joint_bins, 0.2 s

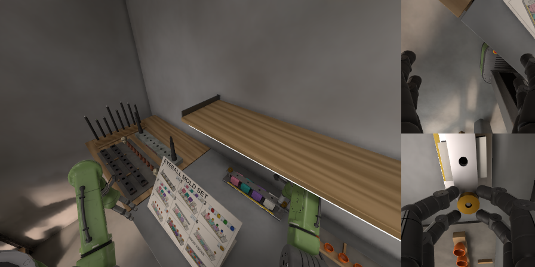R joints 22 -5 61 59 114 155 135, 485 -364 85, 0 0 -100, 73 -69 0, 20, tips 18 -18 147, 18 18 147, -18 18 147, -18 -18 147. L joints 32 -39 95 62 75 -165 133, 369 379 137, 0 0 -100, 0 -100 0, 126, tips 18 74 147, 18 -74 147, -18 -74 147, -18 74 147. Torso joints 733. Base. Camera 120 6 745, 80 6 -59, 7 -100 0

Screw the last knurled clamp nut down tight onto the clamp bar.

128 123 142 115 138 116 57 42 128 128 128 128 128 128 128 128 128 128 128 128 128 128 128 128 128 128 128 255 128 128 128 128 128 128 128 128 128 128 128 128 128 128 128 128
